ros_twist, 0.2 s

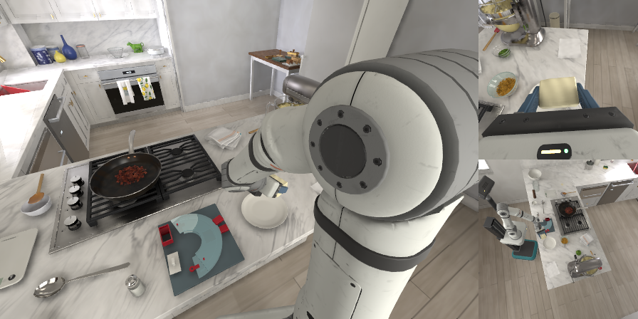R 466 -33 251, 45 -61 -65, -80 -60 0, 68. Base. Head -7 39. Camera 9 140 736, 77 -9 -63, -12 -99 0

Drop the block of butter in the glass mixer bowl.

twist: {linear: {x: -0.002, y: -0.001, z: -0.001}, angular: {x: 0.01, y: 0.01, z: 0.00}}
gripper: {position: 0.066}
cmd_vel: {linear: {x: 0.005, y: -0.002}, angular: {z: 0.06}}
head: {pan: 0.00, tilt: 0.00}
